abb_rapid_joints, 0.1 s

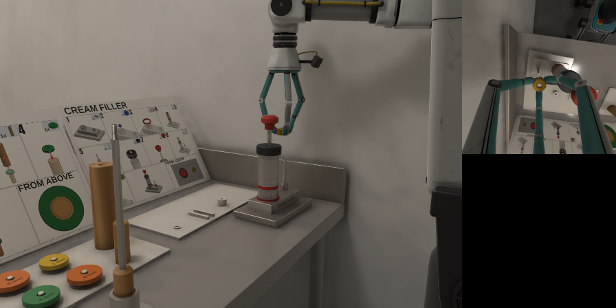R joints 76 79 -74 102 88 -93 -47, 490 -540 204, 0 0 -100, 36 93 0, 25, tips 0 -18 199, 17 9 199, -16 10 199. Torso joints 458. Base. Camera 1 391 371, 56 -80 -22, -82 -57 0
MoveAbsJ [76.2,79.2,-73.8,101.8,87.5,-93.2,-47.0], vmax, fine, tool0;
g_MoveTo 24.7;
Set_thumb [0.0,-18.0,199.0];
Set_index [17.3,8.8,198.8];
Set_middle [-16.2,9.7,199.4];
Set_torso [458.5];
Set_base [0.0,0.0,0.0];

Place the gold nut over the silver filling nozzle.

MoveAbsJ [71.7,80.0,-75.7,101.9,85.6,-87.0,-47.6], vmax, fine, tool0;
g_MoveTo 10.0;
Set_thumb [0.0,-11.0,196.8];
Set_index [6.3,3.8,194.8];
Set_middle [-4.2,2.7,194.4];
Set_base [-0.1,0.0,0.0];
